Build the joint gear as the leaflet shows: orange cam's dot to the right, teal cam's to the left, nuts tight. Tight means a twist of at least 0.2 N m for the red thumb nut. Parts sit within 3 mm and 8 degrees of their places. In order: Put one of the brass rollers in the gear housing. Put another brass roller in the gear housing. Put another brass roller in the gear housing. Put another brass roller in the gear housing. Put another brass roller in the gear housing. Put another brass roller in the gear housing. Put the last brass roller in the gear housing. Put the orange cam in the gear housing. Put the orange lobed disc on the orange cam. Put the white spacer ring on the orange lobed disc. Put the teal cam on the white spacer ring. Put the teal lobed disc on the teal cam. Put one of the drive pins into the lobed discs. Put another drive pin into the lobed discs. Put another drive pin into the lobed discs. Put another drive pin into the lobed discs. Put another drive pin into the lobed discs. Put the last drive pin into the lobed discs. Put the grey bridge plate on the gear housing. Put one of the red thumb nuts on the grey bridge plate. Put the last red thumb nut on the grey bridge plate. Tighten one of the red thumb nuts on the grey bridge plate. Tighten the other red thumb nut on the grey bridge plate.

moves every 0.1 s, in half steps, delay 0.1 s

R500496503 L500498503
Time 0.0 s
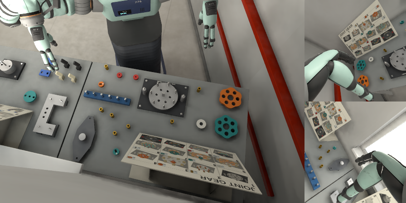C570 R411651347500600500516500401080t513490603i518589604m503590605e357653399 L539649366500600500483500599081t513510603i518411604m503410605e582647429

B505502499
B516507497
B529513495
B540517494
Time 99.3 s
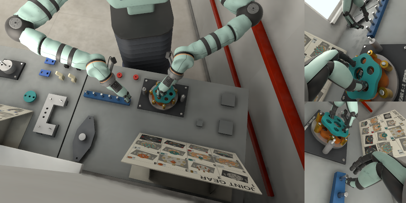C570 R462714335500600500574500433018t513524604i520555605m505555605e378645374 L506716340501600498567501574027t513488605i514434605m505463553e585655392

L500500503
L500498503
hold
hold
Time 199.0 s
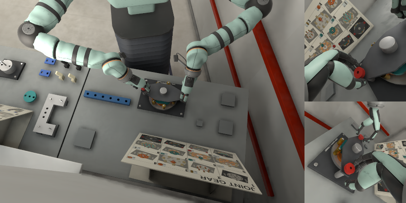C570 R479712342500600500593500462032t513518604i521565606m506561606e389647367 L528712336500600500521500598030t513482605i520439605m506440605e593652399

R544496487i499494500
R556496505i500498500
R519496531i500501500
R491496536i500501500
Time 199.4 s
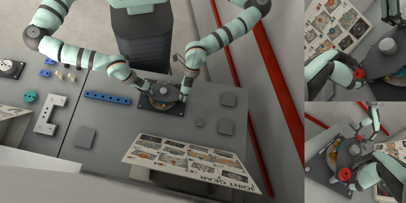C570 R485712341500600500593500462030t511517604i520559605m505560605e394647365 L527712336500600500521500598030t513482605i520439605m506440605e593652399

R489496522t503501500
hold
hold
hold
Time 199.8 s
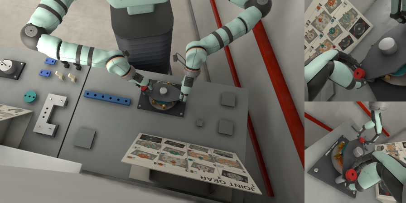C570 R483712345500600500593500462030t513518604i520560606m505560605e392647366 L527712336500600500521500598030t513482605i520439605m506440605e593652399

R500498503
R502498504
R513498506e516496493
R525498508
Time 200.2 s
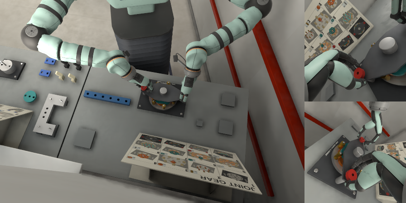C570 R484712345500600500593500462030t513518604i520560606m505560605e392647366 L528712336500600500521500598030t513482605i520439605m506440605e593652399

R532496508t500501500
R524496512
R485496531t500509500
R448496545t500509500
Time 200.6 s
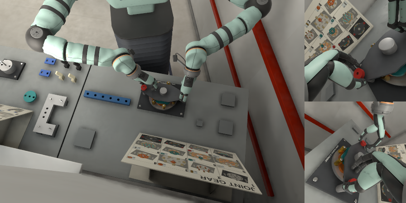C570 R488712348500600500593500462033t513514605i520560606m505560605e397647364 L527712336500600500521500598030t513482605i520439605m506440605e593652399

R460498524t500503500
R486498489t500499500
R490498456m500499500
R477498437m499497500
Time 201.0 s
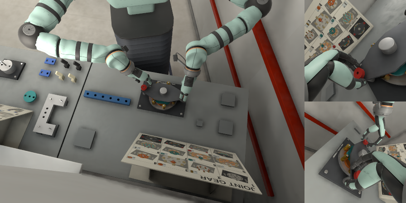C570 R482712350501600500593499463031t513519605i520560606m507565606e390647367 L528712336500600500521500598030t513482605i520439605m506440605e593652399

R467500452m499493499
R472498474
R517496486i499493499m500499500
R559496491
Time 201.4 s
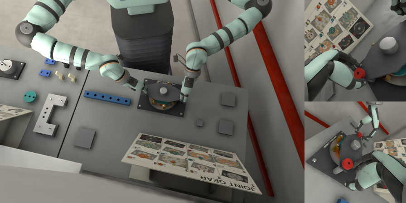C570 R478712341500600500593500462030t513518605i520562606m505560605e388645368 L527712335500600500521500598030t513482605i520439605m506440605e593652399

R539496516i500499500m500501500
R499496538i500501500
R487496531
R493498515
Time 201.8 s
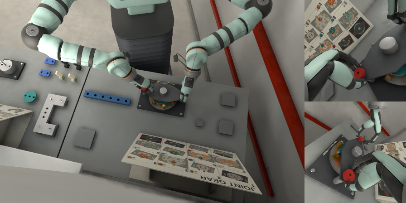C570 R484712344500600500593500462031t512517605i520560605m505561605e393646365 L528712336500600500521500598030t513482605i520439605m506440605e593652399

hold
hold
hold
hold
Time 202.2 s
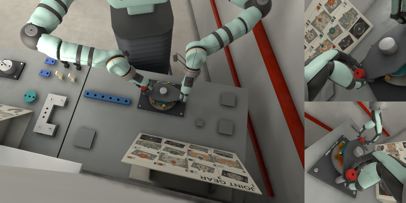C570 R484712345500600500593500462030t513517605i520560605m505561605e392646366 L528712336500600500521500598030t513482605i520439605m506440605e593652399

R499500502 L497500503
R497502503t500504500i500498500m500497500 L497502503t500497500i500503500m500502501
R497502503t500506500i500495500m500495500 Lt500494500i500505500m500504501
R499500502t500506500m500495500 Lm500505500
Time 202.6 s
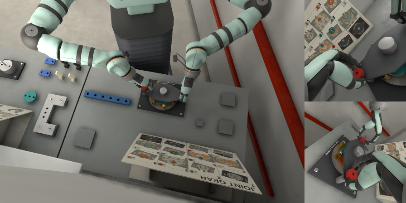C570 R484713345500600500593500462029t513518605i520560605m505560605e392647366 L527712336500600500521500598029t513481605i520440605m506440605e593652399

Rt500501500i500495500m500495500 L499498502t500497500i500505500m500506500
Ri500495500m500495500 Lt500499499i500501500m500501499
Rt501510497i500496499m500497499 Lt501484495i499507498m499508497
Rt502526491i499490497m499491496 Lt503469487i498513495m499514493
Rt505538481i498483493m499485492 Lt505461480i497518493m499519491
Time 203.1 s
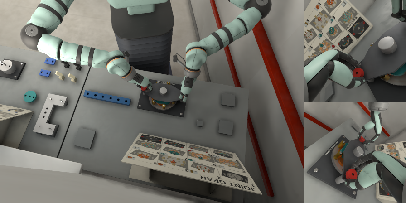C570 R484713345500600500593500462021t513521605i520555605m506555605e392647366 L527713336500600500521500598020t512477604i520445605m505445605e593653399

Rt506540479i497481492m499483491
R500500503502506501500i496480492 L499496502500508500500i497518493
R500500503502514501500t506538480 L500496500500516500500t506462480i498518493
R500500503499518502500t507537481m499485493 L500496500500518500500t505463481
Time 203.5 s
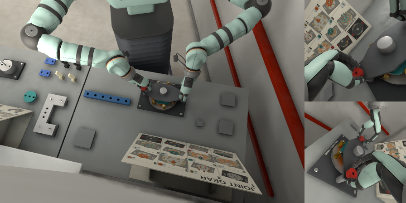C570 R483713345500600501591500459017t511524604i519555605m505553604e392647366 L527713336500600500525500597018t512476604i519446605m504445605e593652400

R499500502499518502500t507535482i498482493 L499496502500518500500t504465482i498517493m500517492
R499500502500518500500t508533485i499484494m500487494 L499496502500518500500t502467484i498515494m500515493
R500500500500518500500t508531487i499485495m501488495 L499496502500520500500t501469486i498515495m500514494e502490501
R499500502500518500500t509529488m501489496 L496496502500520500500t500470487i498515495m500513494
